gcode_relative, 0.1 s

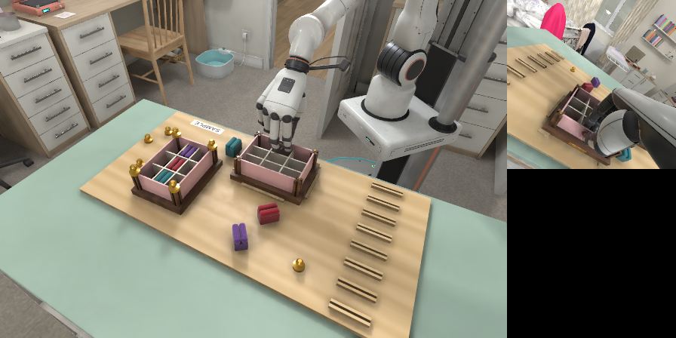R 535 147 80, 2 5 -100, 77 64 5, 0, tips 21 56 176, 34 75 178, 9 77 178, -15 61 80, -31 58 76. Camera 853 740 632, -25 -67 -70, -94 35 1

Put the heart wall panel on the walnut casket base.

G4 P0
